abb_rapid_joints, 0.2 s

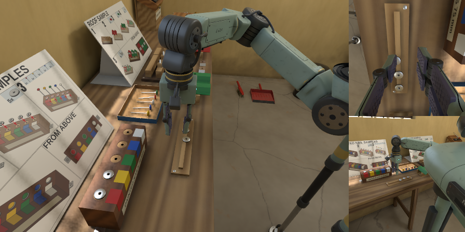R joints 30 111 -75 107 -66 97 -28, 618 209 98, 1 1 -100, 95 32 1, 33. Torso joints 577. Base. Camera 438 604 479, 34 -71 -62, -90 -44 1
MoveAbsJ [30.3,111.1,-74.9,107.1,-65.5,96.9,-27.7], vmax, fine, tool0;
g_MoveTo 33.2;
Set_torso [576.8];
Set_base [0.0,0.0,0.0];

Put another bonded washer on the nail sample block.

MoveAbsJ [35.8,108.6,-75.3,113.4,-66.8,95.4,-27.8], vmax, fine, tool0;
Set_base [0.2,-0.2,0.0];
